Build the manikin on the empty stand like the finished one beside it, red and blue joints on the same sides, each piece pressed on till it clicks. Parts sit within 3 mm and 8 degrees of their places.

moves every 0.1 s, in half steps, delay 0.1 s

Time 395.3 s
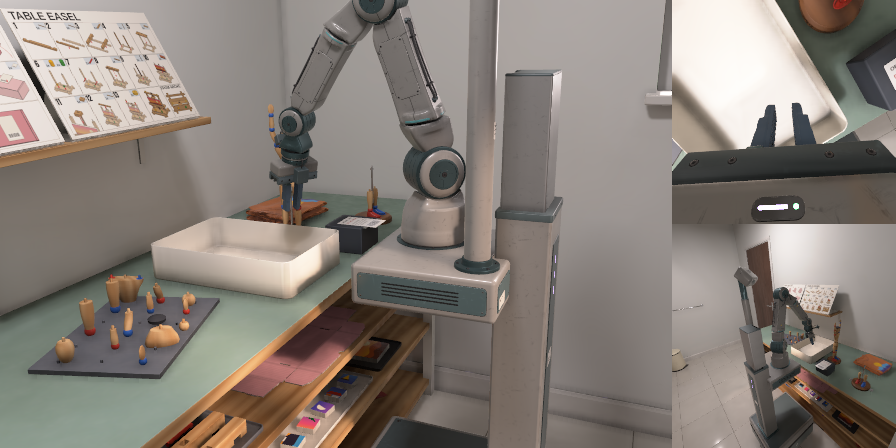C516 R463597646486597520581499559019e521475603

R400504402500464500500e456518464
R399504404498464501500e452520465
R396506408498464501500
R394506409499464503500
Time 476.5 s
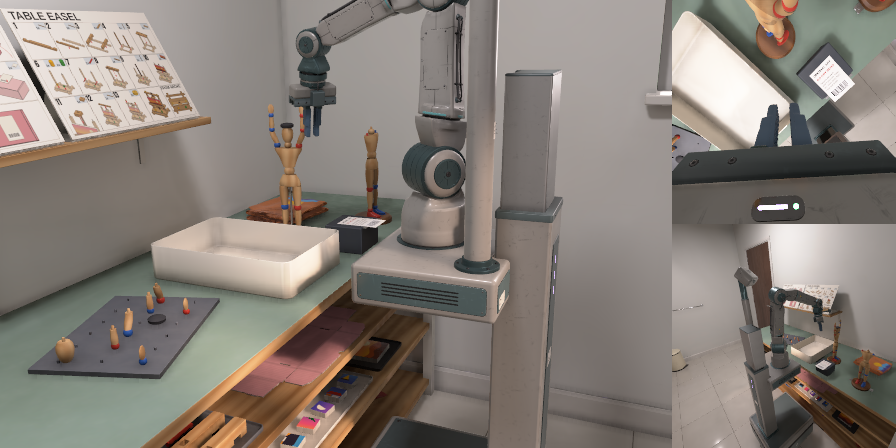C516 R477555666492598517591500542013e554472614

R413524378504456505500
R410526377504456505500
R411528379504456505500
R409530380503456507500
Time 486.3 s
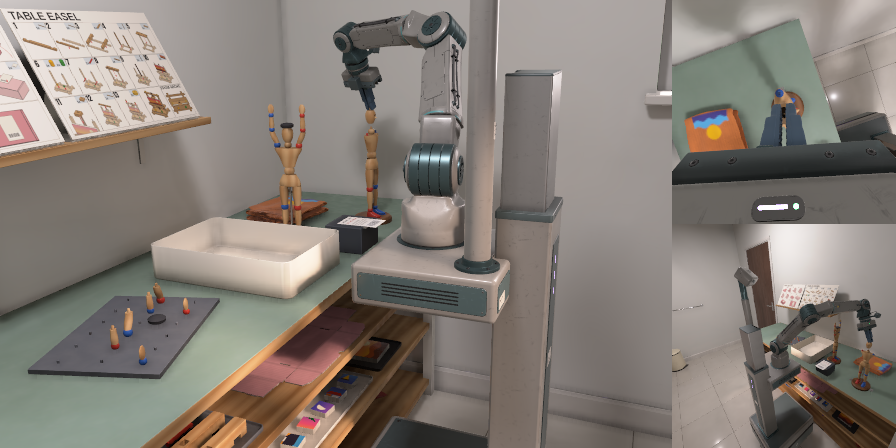C516 R524548754528590533576500435005e562496667

hold
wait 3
R502498499
hold
hold
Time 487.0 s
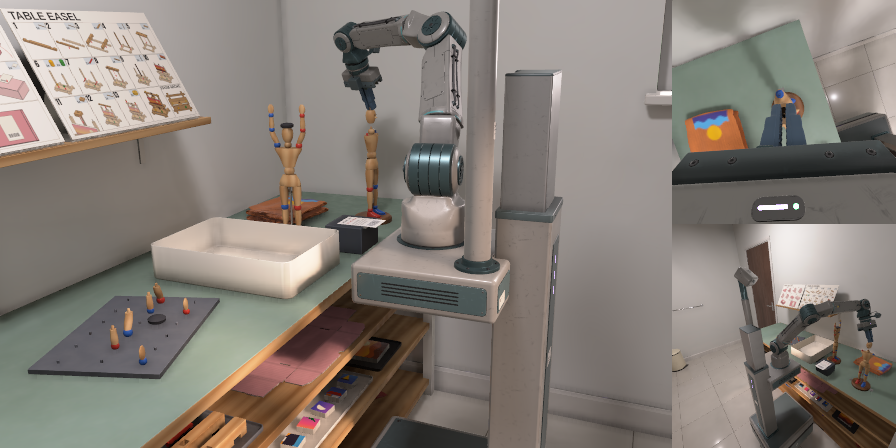C516 R524548754529590533576500435005e563496666

hold
R498504501500498500500
R501510502500496500500
R501514502
R500514500
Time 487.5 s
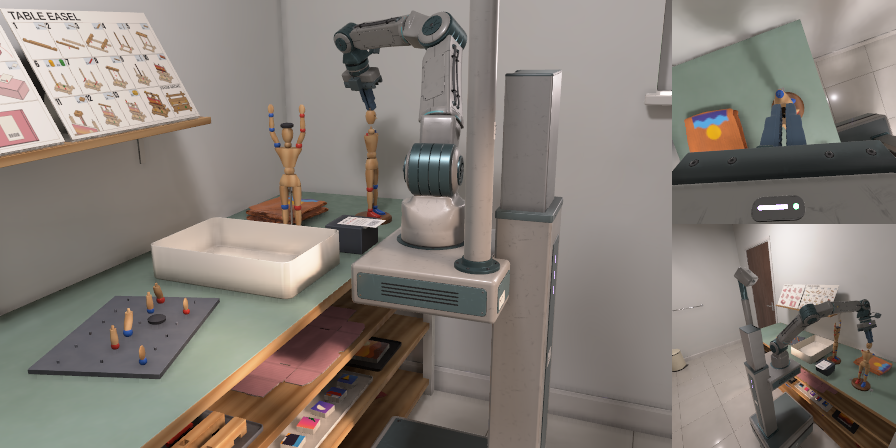C516 R524549755528590534577500436005e563496666

R500514500
R500516500
R500522500
R499524498
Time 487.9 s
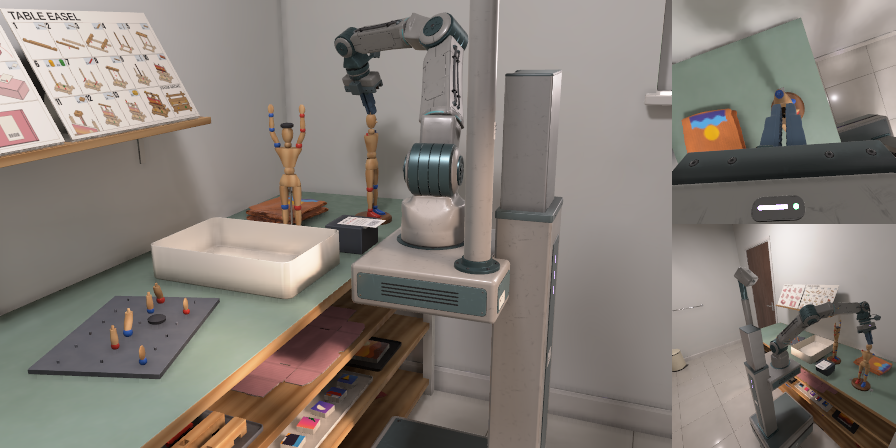C516 R524552755528590534577500436005e564497667

R500524500
hold
R501512502
R501504502
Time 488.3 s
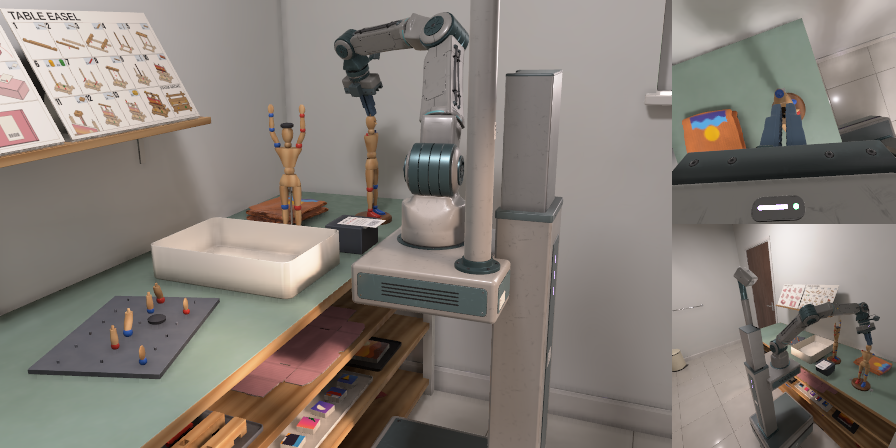C516 R524552754528589535577501436005e564497667

R501502502
hold
hold
R500500500500500500510
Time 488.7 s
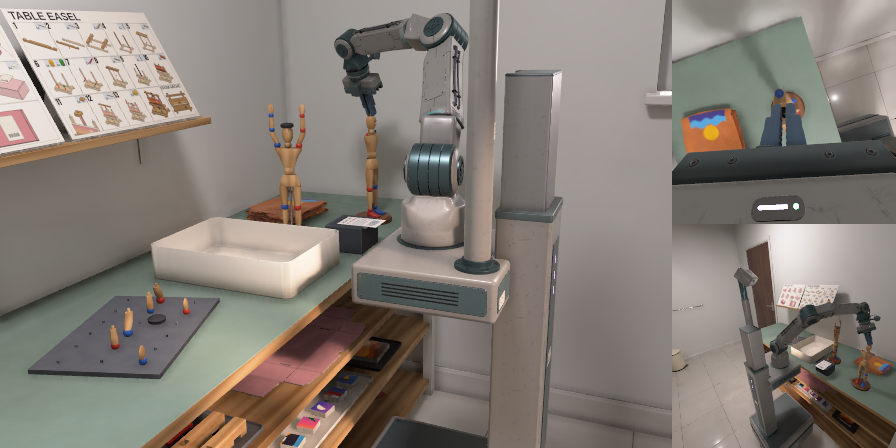C516 R524552755528590534577500436005e564497667

R500500500500500500508
hold
hold
R500496500
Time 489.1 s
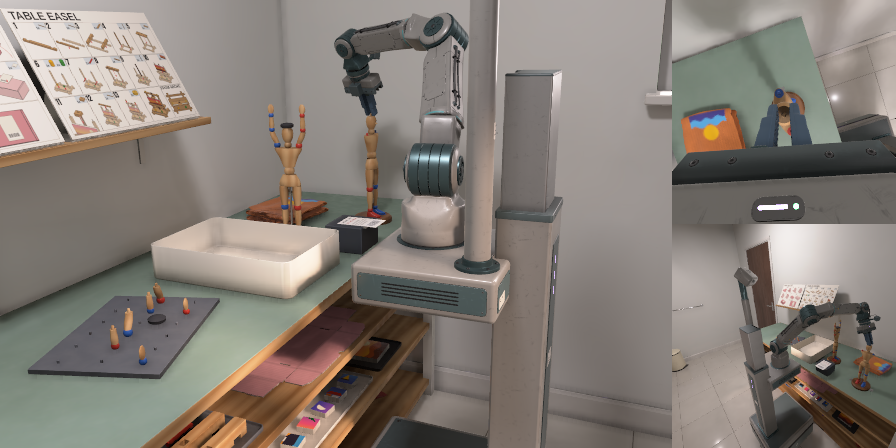C516 R524552754528590534577500436013e564497667

R500490496
R501478484
R500464467
R495454447
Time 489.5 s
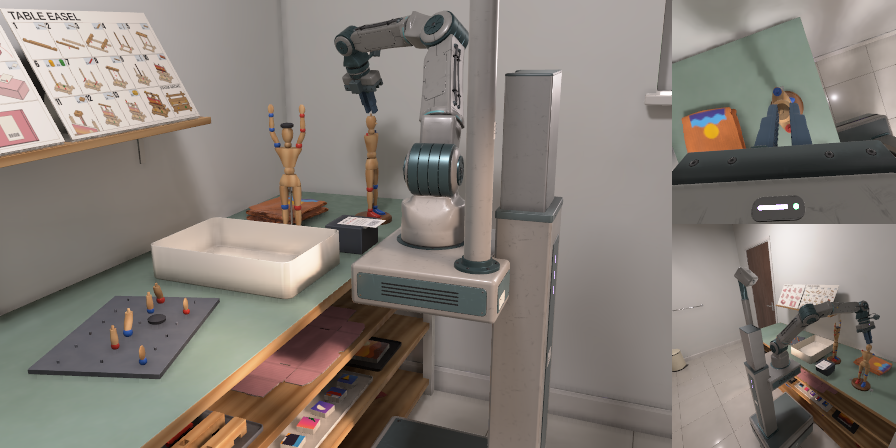C516 R524549752528590534577500436013e564496666

R488448428
R479448406498498501500
R466454388496498502500
R454468376496498502500
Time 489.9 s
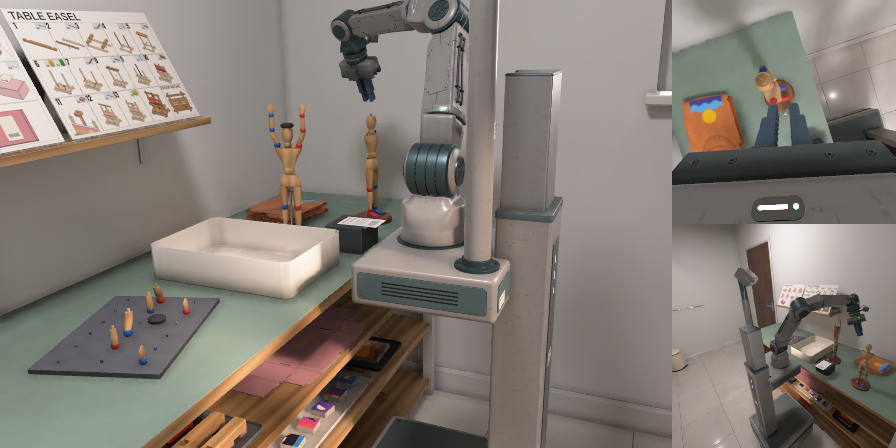C516 R521539736527590534577501437013e565487654

R444482374495498503500
R439496372493496503500
R435508374493496503500
R431520375492496506500e478476435
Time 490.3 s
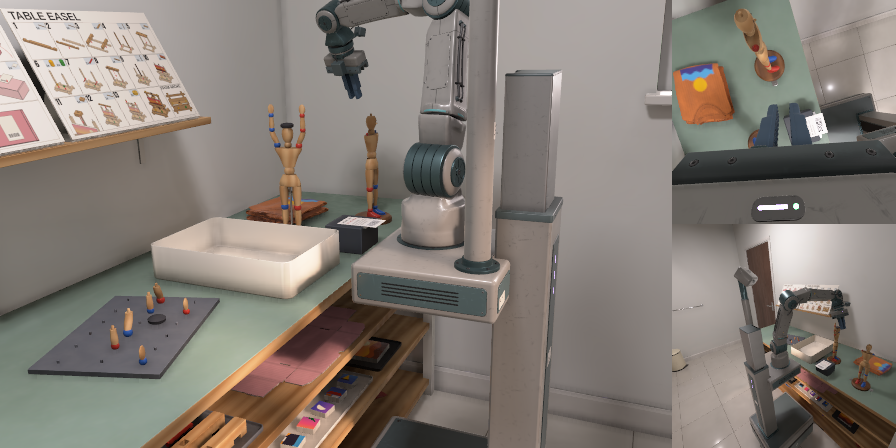C516 R509535710524592532579500439013e561477635

R428526377492496506500e485484454
R428532382492494506500e487492468
R424536383490494507500e483494479
R422540384490494507500e475494481
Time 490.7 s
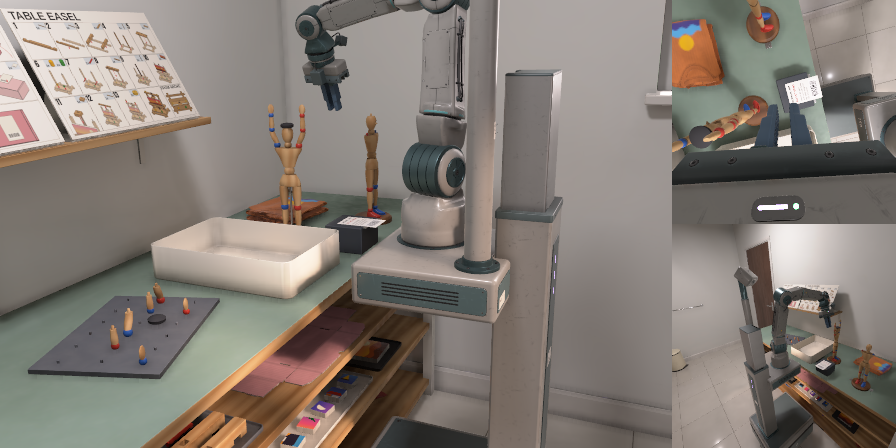C516 R494541684520594528581500442013e557473624

R423544386490494507500e464492475
R424548388492494506537e451492463
R423550391492494506500e437492439
R421552391490492507500
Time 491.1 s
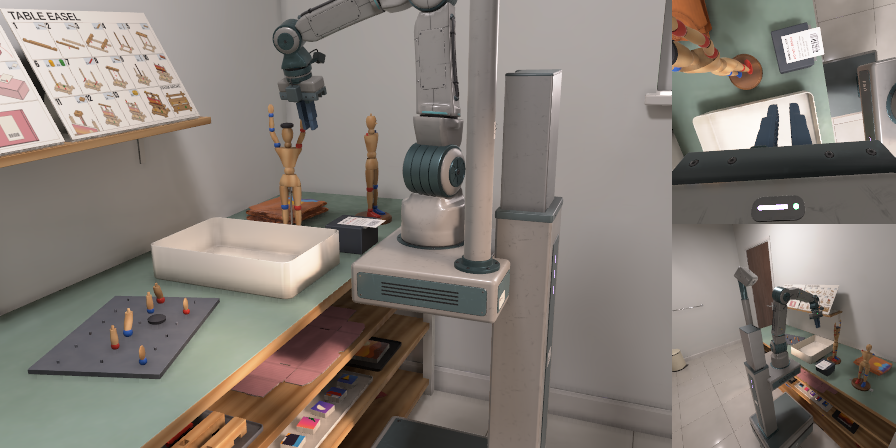C516 R478551661515596523583500445013e549472618

R422554393490492507500
R421558396492494506500
R420560399492494506500
R420562399489494505500
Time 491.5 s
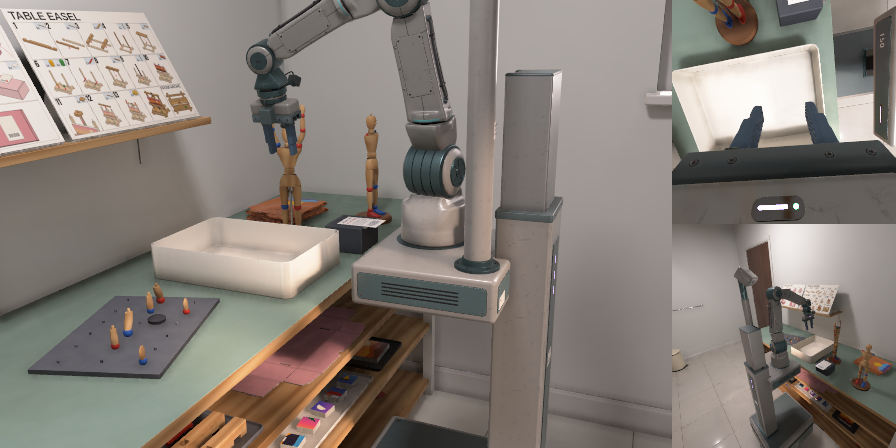C516 R461563638511598518586500449050e531473595

R423562399489494505500e430534432
R423564399490494507500
R421566400490492507500
R422568402490492507500
